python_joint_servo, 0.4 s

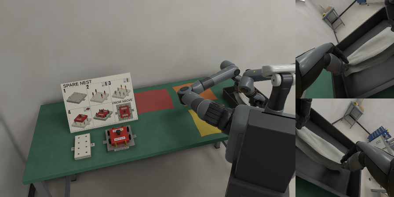R joints 121 24 -106 88 -83 88 -47, 480 44 875, 1 0 -100, 60 -80 1, 0, tips 14 40 124, 24 52 125, 6 45 63, -14 43 56. L joints 53 57 -41 99 82 -66 -7, 636 152 877, 0 0 -100, -61 79 0, 0, tips 17 -38 123, 24 -53 124, 6 -45 64, -14 -43 57. Torso joints 520. Base. Camera -804 128 1778, 73 37 -58, 41 -91 -6
right.servo_j([2.108, 0.419, -1.854, 1.542, -1.454, 1.538, -0.815])
right.gripper.move(0.000)
right.move_thumb(0.014, 0.040, 0.124)
right.move_index(0.024, 0.052, 0.125)
right.move_middle(0.006, 0.045, 0.063)
right.move_ring(-0.014, 0.043, 0.056)
left.servo_j([0.925, 1.000, -0.709, 1.733, 1.429, -1.156, -0.127])
left.gripper.move(0.000)
left.move_thumb(0.017, -0.038, 0.123)
left.move_index(0.024, -0.053, 0.124)
left.move_middle(0.006, -0.045, 0.064)
left.move_ring(-0.014, -0.043, 0.057)
torso.move(0.520)
base.move(0.000, 0.000, 0.000)

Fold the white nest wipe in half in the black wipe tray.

right.servo_j([2.128, 0.446, -1.841, 1.548, -1.443, 1.558, -0.839])
right.move_thumb(0.018, 0.053, 0.120)
right.move_index(0.023, 0.041, 0.120)
right.move_middle(0.006, 0.044, 0.064)
right.move_ring(-0.013, 0.043, 0.056)
left.servo_j([0.945, 1.003, -0.697, 1.729, 1.444, -1.179, -0.124])
left.move_thumb(0.018, -0.046, 0.120)
left.move_index(0.023, -0.046, 0.121)
left.move_ring(-0.013, -0.043, 0.057)
